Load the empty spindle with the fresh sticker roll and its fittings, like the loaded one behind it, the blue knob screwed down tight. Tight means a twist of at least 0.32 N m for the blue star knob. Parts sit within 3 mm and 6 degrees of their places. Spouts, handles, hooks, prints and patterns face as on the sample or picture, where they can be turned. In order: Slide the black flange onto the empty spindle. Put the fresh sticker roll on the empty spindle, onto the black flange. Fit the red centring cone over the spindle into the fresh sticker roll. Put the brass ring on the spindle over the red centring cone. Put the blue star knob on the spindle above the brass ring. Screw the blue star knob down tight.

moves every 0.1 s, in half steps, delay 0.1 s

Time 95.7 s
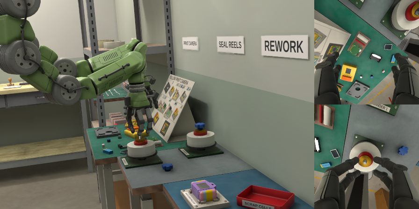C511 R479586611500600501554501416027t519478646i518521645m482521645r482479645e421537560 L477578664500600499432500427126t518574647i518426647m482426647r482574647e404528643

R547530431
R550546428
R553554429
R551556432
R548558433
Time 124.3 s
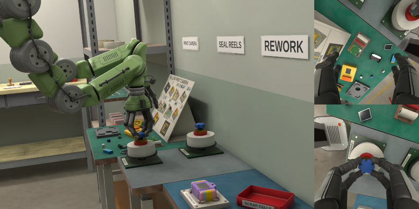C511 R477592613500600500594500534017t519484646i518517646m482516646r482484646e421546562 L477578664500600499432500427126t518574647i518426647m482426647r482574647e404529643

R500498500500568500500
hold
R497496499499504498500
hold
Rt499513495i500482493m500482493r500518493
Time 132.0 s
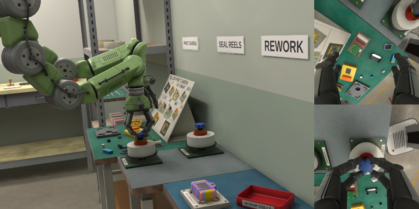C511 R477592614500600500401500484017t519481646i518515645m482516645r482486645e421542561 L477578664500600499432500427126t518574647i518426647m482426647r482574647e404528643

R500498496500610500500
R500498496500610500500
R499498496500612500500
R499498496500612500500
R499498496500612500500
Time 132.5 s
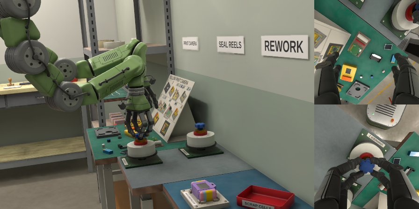C511 R477592614500600500432500573017t519482646i518515645m482516645r482486644e421543562 L477578664500600499432500427126t518574647i518426647m482426647r482574647e404528643

R499498496500612500500
R497498497500612500500
R497498497500612500500
R499498498500608500500t500511495m500482492r500512494
R499496498500584500500i500488494
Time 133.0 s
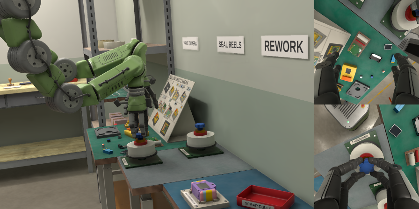C511 R477592613500600500522500598010t519485645i518511644m482515645r482490643e421545562 L477578664500600499432500427126t518574647i518426647m482426647r482574647e404528643

R499496496500558500500
R497498499500486500500
Rr500511495
Rt499505498
Rt499503499m500487494r500515493
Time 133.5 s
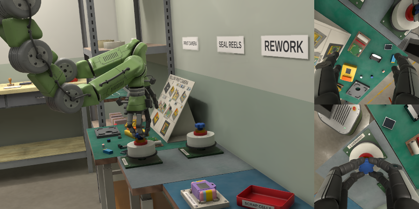C511 R477592614500600500538500593006t520490642i518511644m482512644r482488644e421545562 L477578664500600499432500427126t518574647i518426647m482426647r482574647e404528643

hold
R497498497500500500500t499507497i500481490m500481490r500520489
R497498497500508500500t498509496i500478488m500478489r500523488
R497496497500516500500m500478488r500523488
R497496497499522498500i500480489
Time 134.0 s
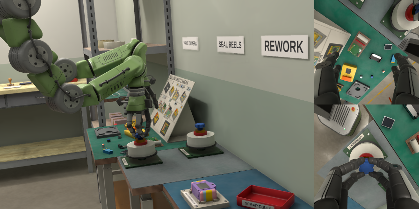C511 R477592613500600500544500590005t519489643i518511643m482511644r482489643e421545562 L477578664500600499432500427126t518574647i518426647m482426647r482574647e404528643

R497496497501524497500m500479489r500520489
R497496497502524499500
R499496498500524500500
R499496498500526500500
R497496499499526498500
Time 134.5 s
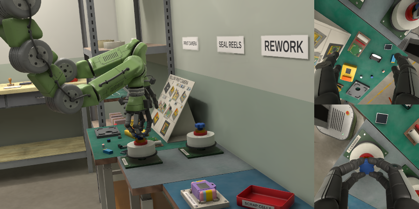C511 R477592613500600500559500581005t519489643i518510643m482512644r482490643e421545562 L477578664500600499432500427126t518574647i518426647m482426647r482574647e404528643

R497496499500522500500
R499496498500516500500
R499496496500514500500
R497496497499514498500
R497496497499516498500
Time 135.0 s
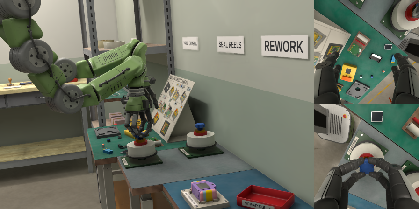C511 R477592613500600500568500573005t519489643i518510643m482512644r482490643e421545562 L477578664500600499432500427126t518574647i518426647m482426647r482574647e404528643

R497496497500516500500
R499496496500514500500
R497498499500498500500
hold
hold
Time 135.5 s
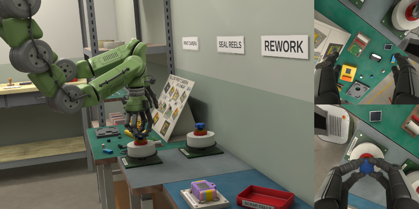C511 R477592613500600500569500573005t519489643i518510643m482511644r482490643e421545562 L477578664500600499432500427126t518574647i518426647m482426647r482574647e404528643

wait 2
Rt500507497i500486493m500485493r500514493
R497496497t500502499i500496498m500495498r500504498
R497494497t500499500i500501500m500501500r500499500
R497494499t500498500i500501500m500501500
R497492499t500498500i500502500m500501500r500498500
Rt499497500i500503500m500501500r500497500
R497490499t499491501i500510501m500508500r500490501
R497486499t499480503i500520502m500518501r500478502
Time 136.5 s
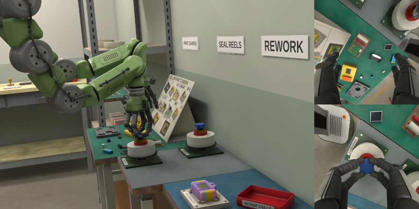C511 R477592613499600500569500572009t519487642i518512643m482515644r482489643e421545562 L477578664500600499432500427126t518574647i518426647m482426647r482574647e404528643

R497468499t499475504i500525503m500521502r500473503
R497446499503504497500i500528503m500522502r500469504
R491432493508504488500t500497501i500526502m500507501r500477503
R478442481515502482500t500504501i500503501m500499501r500498501
R468450471521500475500i500494500m500495500r500506500
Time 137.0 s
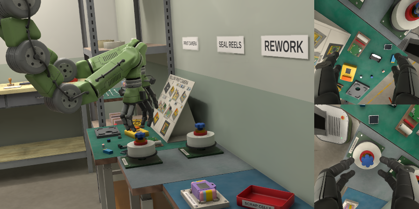C511 R476582612504600504570494571060t518465646i518541646m482536646r482460646e420545561 L477578664500600499432500427126t518574647i518426647m482426647r482574647e404528642

R461462465524500472500i500491500r500507500
R459474464523500475500m500498500r500504500
R465478470518500478500r500502500
R478488482510500488500
hold
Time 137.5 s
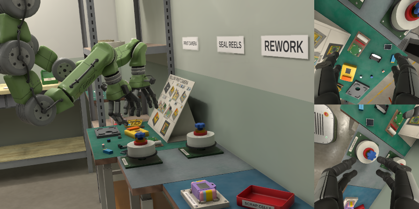C511 R468573605525594522566466568048t518468647i518532646m482532646r482468646e403550545 L477578664500600499432500427126t518574647i518426647m482426647r482574647e404528643

R498500501
hold
hold
hold
hold
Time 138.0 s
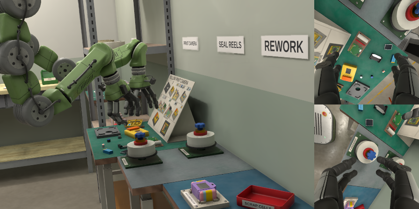C511 R468573605526594523565466567048t518468647i518532646m482532646r482468646e401550543 L477578664500600499432500427126t518574647i518426647m482426647r482574647e404528643

hold
hold
hold
hold
hold
hold
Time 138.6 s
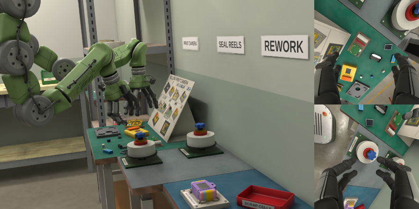C511 R468573605526594523565466567048t518468647i518532646m482532646r482468646e401550543 L477578664500600499432500427126t518574647i518426647m482426647r482574647e404528643

hold
hold
hold
hold
hold
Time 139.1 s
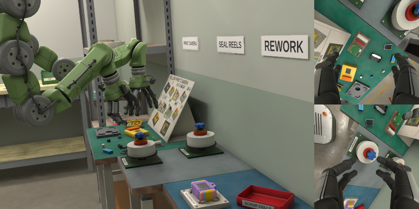C511 R467573605526594523565466567048t518468647i518532646m482532646r482468646e401550543 L477578664500600499432500427126t518574647i518426647m482426647r482574647e404528643

done
